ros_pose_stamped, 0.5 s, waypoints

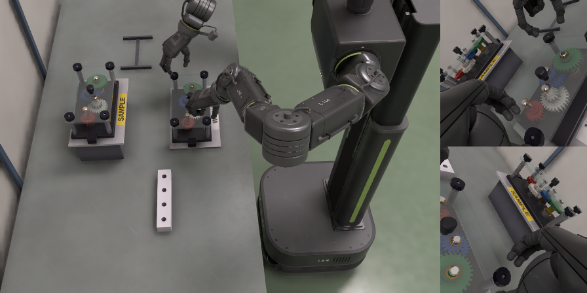R 524 -86 126, -1 0 -100, 88 47 -1, 40, tips 12 13 105, 20 66 105, 6 66 105, -8 34 56, -18 33 50. L 450 100 124, 1 0 -100, -93 35 -1, 40, tips 12 -13 105, 20 -65 105, 5 -66 106, -8 -34 55, -18 -33 50. Base. Camera 457 1000 1173, -3 -60 -80, -100 5 0
right_pose: {position: {x: 0.5242, y: -0.0859, z: 0.1256}, orientation: {x: -0.513, y: -0.858, z: 0.003, w: 0.004}}
right_gripper: {position: 0.0398}
right_thumb: {thumb_x: 0.0123, thumb_y: 0.0133, thumb_z: 0.1046}
right_index: {index_x: 0.0198, index_y: 0.0655, index_z: 0.1050}
right_middle: {middle_x: 0.0055, middle_y: 0.0659, middle_z: 0.1052}
right_ring: {ring_x: -0.0082, ring_y: 0.0335, ring_z: 0.0557}
right_little: {little_x: -0.0182, little_y: 0.0330, little_z: 0.0495}
left_pose: {position: {x: 0.4500, y: 0.0998, z: 0.1238}, orientation: {x: -0.568, y: 0.823, z: -0.003, w: 0.003}}
left_gripper: {position: 0.0395}
left_thumb: {thumb_x: 0.0122, thumb_y: -0.0134, thumb_z: 0.1046}
left_index: {index_x: 0.0197, index_y: -0.0655, index_z: 0.1054}
left_middle: {middle_x: 0.0052, middle_y: -0.0656, middle_z: 0.1055}
left_ring: {ring_x: -0.0084, ring_y: -0.0337, ring_z: 0.0555}
left_little: {little_x: -0.0181, little_y: -0.0327, little_z: 0.0498}
base: {forward: 0.0000, left: 0.0000, turn_left: 0.000}

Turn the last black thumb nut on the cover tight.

right_pose: {position: {x: 0.5320, y: -0.0865, z: 0.0996}, orientation: {x: -0.498, y: -0.867, z: 0.001, w: 0.001}}
right_gripper: {position: 0.0401}
right_thumb: {thumb_x: 0.0124, thumb_y: 0.0131, thumb_z: 0.1047}
right_index: {index_x: 0.0198, index_y: 0.0657, index_z: 0.1050}
right_ring: {ring_x: -0.0082, ring_y: 0.0334, ring_z: 0.0557}
right_little: {little_x: -0.0181, little_y: 0.0331, little_z: 0.0494}
left_pose: {position: {x: 0.4419, y: 0.0992, z: 0.0998}, orientation: {x: -0.574, y: 0.819, z: -0.002, w: 0.002}}
left_gripper: {position: 0.0398}
left_thumb: {thumb_x: 0.0123, thumb_y: -0.0132, thumb_z: 0.1046}
left_index: {index_x: 0.0197, index_y: -0.0656, index_z: 0.1054}
left_ring: {ring_x: -0.0085, ring_y: -0.0340, ring_z: 0.0547}
left_little: {little_x: -0.0177, little_y: -0.0331, little_z: 0.0495}
